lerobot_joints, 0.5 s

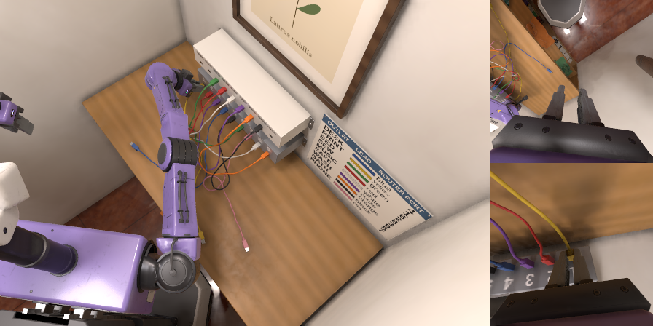R joints 103 -7 36 36 82 76 -115, 745 -149 124, 46 -43 -78, 69 72 0, 14. L joints 140 55 91 113 3 -144 122, 353 201 423, 17 0 -99, 0 100 0, 27. Torso joints 726. Base. Camera -23 -410 1220, 40 4 -91, 13 -99 1
{"right_j1.pos": 102.7, "right_j2.pos": -6.8, "right_j3.pos": 35.9, "right_j4.pos": 36.1, "right_j5.pos": 82.2, "right_j6.pos": 76.4, "right_j7.pos": -115.1, "right_grip.pos": 15, "left_j1.pos": 140.5, "left_j2.pos": 55.0, "left_j3.pos": 90.5, "left_j4.pos": 112.6, "left_j5.pos": 3.2, "left_j6.pos": -143.9, "left_j7.pos": 121.5, "left_grip.pos": 29, "t1.pos": 725.7, "forward.pos": 0.0, "left.pos": 0.0, "turn_left.pos": 0.0}

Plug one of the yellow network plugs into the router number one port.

{"right_j1.pos": 98.7, "right_j2.pos": -8.3, "right_j3.pos": 35.1, "right_j4.pos": 28.2, "right_j5.pos": 81.5, "right_j6.pos": 75.7, "right_j7.pos": -118.1, "right_grip.pos": 0, "left_j1.pos": 139.9, "left_j2.pos": 54.5, "left_j3.pos": 90.6, "left_j4.pos": 112.0, "left_j5.pos": 2.7, "left_j6.pos": -143.8, "left_j7.pos": 121.3, "left_grip.pos": 29, "t1.pos": 725.8, "forward.pos": 0.0, "left.pos": 0.0, "turn_left.pos": 0.0}
